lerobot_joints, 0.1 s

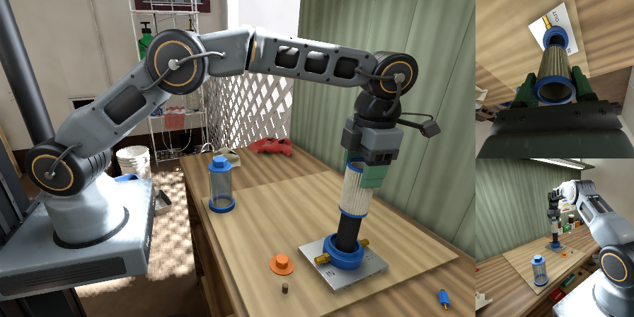R joints 16 47 53 1 80 -9, 629 -158 255, 0 1 -100, -11 -99 -1, 56. Torso joints 573. Base. Camera 293 -525 497, 20 88 -43, 97 -22 -1
{"j1.pos": 15.7, "j2.pos": 46.7, "j3.pos": 53.2, "j4.pos": 0.8, "j5.pos": 80.0, "j6.pos": -9.5, "grip.pos": 60, "t1.pos": 573.4, "forward.pos": 0.0, "left.pos": 0.0, "turn_left.pos": 0.0}

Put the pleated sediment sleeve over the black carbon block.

{"j1.pos": 15.7, "j2.pos": 46.6, "j3.pos": 54.3, "j4.pos": 0.8, "j5.pos": 78.9, "j6.pos": -9.4, "grip.pos": 50, "t1.pos": 573.4, "forward.pos": 0.2, "left.pos": 0.0, "turn_left.pos": 0.0}
